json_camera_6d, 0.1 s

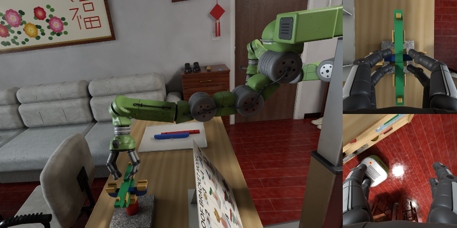R 528 -177 1384, 8 91 41, 50 -39 78, 126, tips 18 -74 147, 18 74 147, -18 74 147, -18 -74 147. L -177 228 787, 5 100 -4, -99 5 10, 31, tips 19 24 147, 18 -24 147, -18 -24 146, -18 24 147. Base. Camera 705, -12 -91 -40
{"right": {"position": [0.528, -0.177, 1.384], "rotation": [-0.865, -0.142, 0.481, 0.496, -0.390, 0.776], "gripper": 0.126, "thumb": [0.018, -0.074, 0.147], "index": [0.018, 0.074, 0.147], "middle": [-0.018, 0.074, 0.147], "ring": [-0.018, -0.074, 0.147]}, "left": {"position": [-0.177, 0.228, 0.787], "rotation": [-0.105, -0.036, -0.994, -0.993, 0.053, 0.103], "gripper": 0.031, "thumb": [0.019, 0.024, 0.147], "index": [0.018, -0.024, 0.147], "middle": [-0.018, -0.024, 0.146], "ring": [-0.018, 0.024, 0.147]}, "base": [0.000, 0.000, 0.000]}

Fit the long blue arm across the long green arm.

{"right": {"position": [0.528, -0.177, 1.384], "rotation": [-0.865, -0.143, 0.481, 0.496, -0.390, 0.776], "gripper": 0.126, "thumb": [0.018, -0.074, 0.147], "index": [0.018, 0.074, 0.147], "middle": [-0.018, 0.074, 0.147], "ring": [-0.018, -0.074, 0.147]}, "left": {"position": [-0.168, 0.188, 0.814], "rotation": [-0.171, -0.025, -0.985, -0.983, -0.065, 0.172], "gripper": 0.032, "thumb": [0.019, 0.023, 0.147], "index": [0.018, -0.024, 0.147], "middle": [-0.018, -0.024, 0.146], "ring": [-0.018, 0.024, 0.147]}, "base": [0.000, 0.000, 0.000]}
